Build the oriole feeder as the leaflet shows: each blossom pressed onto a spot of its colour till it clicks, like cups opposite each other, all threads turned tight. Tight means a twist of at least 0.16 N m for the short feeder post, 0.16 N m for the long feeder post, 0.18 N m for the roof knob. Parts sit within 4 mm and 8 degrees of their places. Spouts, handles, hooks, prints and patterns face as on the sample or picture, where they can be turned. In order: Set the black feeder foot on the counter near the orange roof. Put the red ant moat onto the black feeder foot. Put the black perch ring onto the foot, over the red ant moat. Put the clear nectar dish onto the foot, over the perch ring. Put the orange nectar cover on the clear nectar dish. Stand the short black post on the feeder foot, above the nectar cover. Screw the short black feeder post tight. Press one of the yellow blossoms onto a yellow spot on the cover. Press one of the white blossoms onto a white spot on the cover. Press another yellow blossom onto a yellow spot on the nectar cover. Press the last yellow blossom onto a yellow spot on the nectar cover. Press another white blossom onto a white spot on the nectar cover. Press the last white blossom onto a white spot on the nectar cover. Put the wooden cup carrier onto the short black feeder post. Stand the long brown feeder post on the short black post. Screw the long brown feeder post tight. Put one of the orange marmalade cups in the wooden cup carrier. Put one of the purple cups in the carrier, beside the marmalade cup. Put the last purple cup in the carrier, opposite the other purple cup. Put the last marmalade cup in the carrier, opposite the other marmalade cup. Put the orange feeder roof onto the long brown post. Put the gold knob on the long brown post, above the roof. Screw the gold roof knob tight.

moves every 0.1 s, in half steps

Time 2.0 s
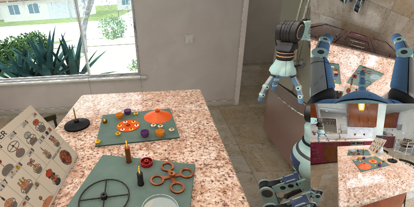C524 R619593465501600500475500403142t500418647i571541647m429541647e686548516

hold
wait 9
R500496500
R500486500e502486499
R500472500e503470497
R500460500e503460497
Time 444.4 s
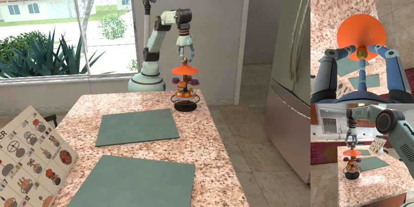C524 R540584595503600503564500423037t500474647i523513647m477513647e512539674

R500500500498394501500
R500500500500396500500
R500500500498396501500
R500502500498394501500
R501500502498396501500
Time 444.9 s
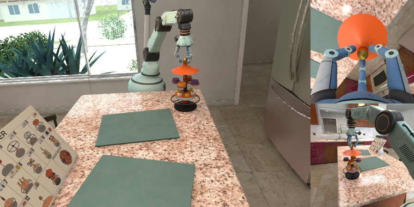C524 R540584595500600503599500512037t500474647i523513647m477513647e512539673

R500500500498398501500
R500500500498396499500
R500502500498396499500
R501500502500396500500
R501500502500396500500
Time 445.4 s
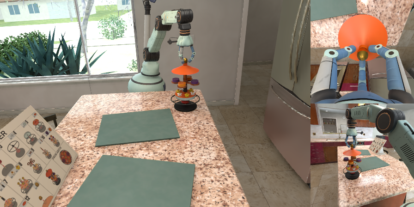C524 R540584595500600501546499589037t500474647i523513647m477513647e512538675

R502500499499396498500
R500500500500404500500
R500500500500440500500
R502500499500478500500
hold
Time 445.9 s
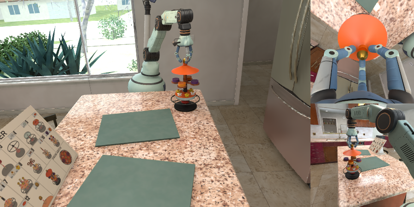C524 R540584595500600501481499598037t500474647i523513647m477513647e512538675

hold
hold
hold
R498500501
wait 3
R499500498500502500500t500505500i495497500m504497500
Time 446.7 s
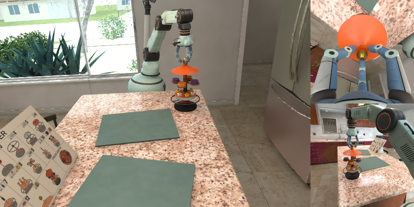C524 R540584595500600501481499598037t500474647i523513647m477513647e512538675

R498500499500504500500
R498502501500506500500t500505500i495497500m504497500
R500500500500514500500t500502499i497498499m502499499
R500500500500550500500t500505498i493496497m507496497
R500500500500586500500t500508497i489494495m511494495
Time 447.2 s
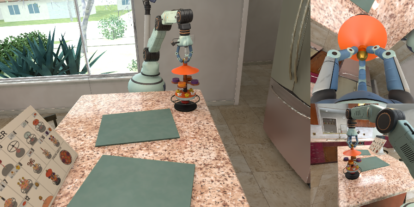C524 R540584595500600501500499600025t500480646i517509646m482511646e512538675

R500500500500600500500t500510496i486493493m513492493
R500500500500604500500
R502500499500604500500t500507497i488494494m511493494
R502500499500604500500t500506497i489495494m510493495
R501500498500606500500i490495495
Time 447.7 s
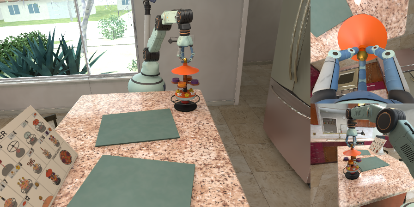C524 R540585595500600501583500556022t500482645i517509646m483511646e512537675

R499500498500604500500m509494496
R499500498500606500500i488495494m510493495
R499500498500604500500
R499500498500604500500
R499500496500606500500t500508497i487495494m511492495
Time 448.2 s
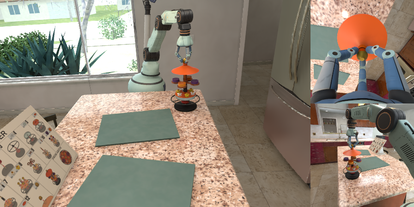C524 R540585595500600501592500462022t500482645i517508646m483511646e512537675

R499500496500604500500
R499500496500604500500i486495494
R498500499500604500500i487495494m510493495
R498500499500606500500i488496494m509493495
R498500499500604500500t500507497i489496495m508494496
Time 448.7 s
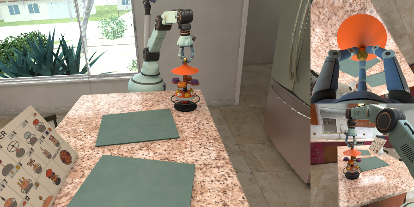C524 R540585595500600501520501402022t500481646i517508646m483510646e512538675

R498500499500606500500t500506497i489497495
R498500499500606500500i490497496
R498500499500606500500m507494496
R498500499500606500500t500507497i489497495m508494496
R498500499500604500500t500508497i488496495m509494495
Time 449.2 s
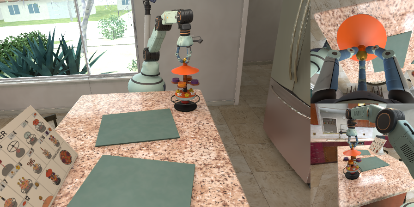C524 R540585595500600501428501430022t500481646i517508646m483510646e512538675

R498500501500604500500m510494495
R498500501500604500500m511494495
R498500501500604500500
R498500501500606500500
R498500501500606500500
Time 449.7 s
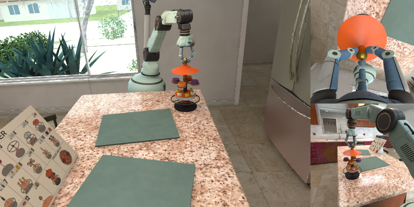C524 R540585595500600501402500521022t500481646i516508646m483510646e512538675

R498500501500604500500i490496495m510494495
R500500500500606500500
R500500500500598500500
R500500500500560500500
R500500500500522500500
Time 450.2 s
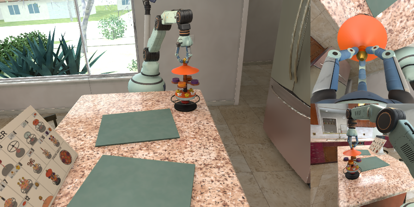C524 R540585595501600500452500588022t500481646i516509646m482510646e512537675

Rt500506497i491496496m509494495
hold
Rt500505498i493497497m507496497
R500500500501498502500t500502499i498499499m503499499
R500500500500496500500t500499500i501501500m499500500
R500500500500494500500t500497500i503502500m497502500
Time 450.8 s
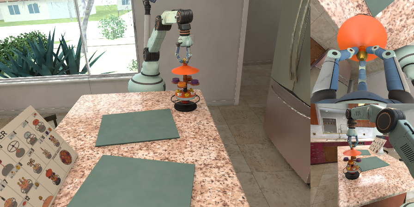C524 R540585595500600501452500588024t500481646i517509646m482511646e512537675

R500500500500484500500t500495500i504502500m496502500
R500500500500450500500
R500500500500416500500t500497500i503502500
R500500500500400500500t500498500i502502500
R500500500500396500500t500498501
